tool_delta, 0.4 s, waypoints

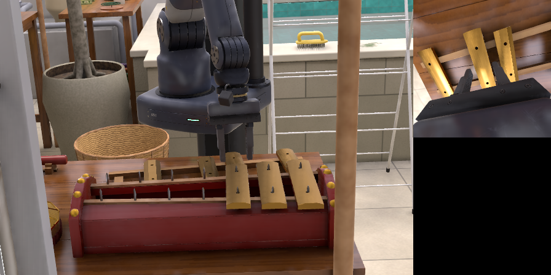R 40 535 1378, 2 99 -17, -99 0 -10, 48. Base. Camera 585, -2 34 94, 100 5 0

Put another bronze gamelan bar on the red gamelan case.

R496501523501499500500 B500500500
